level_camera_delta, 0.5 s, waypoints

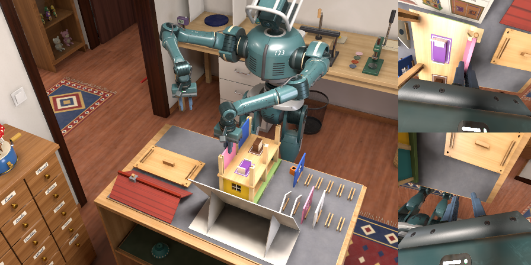R -134 1133 1515, 0 100 0, -100 0 0, 30. L 48 1190 1272, 0 100 0, -87 0 50, 5. Base. Camera 1419, -4 65 76, 100 6 0

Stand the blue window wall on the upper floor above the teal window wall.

R500500500 L500500500500500500519 B500500500
